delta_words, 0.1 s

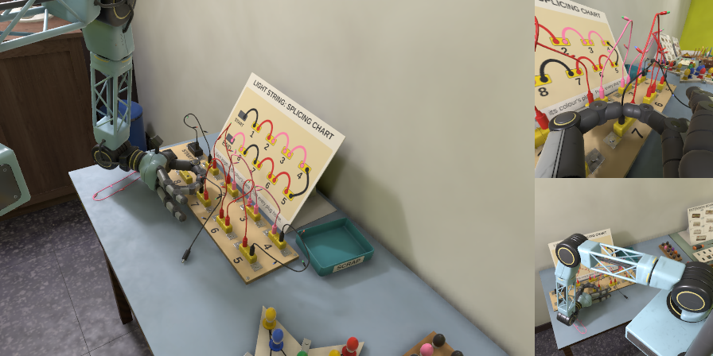R -124 685 839, 95 11 -31, -31 1 -95, 0, tips 0 -14 159, 30 107 170, 0 7 161, -30 108 169. Base. Camera 751, 5 61 79, 100 -9 0

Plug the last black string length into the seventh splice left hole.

R left 1 down 1 near 1 tipaway 0t500503496i500508495m500496494r500507495
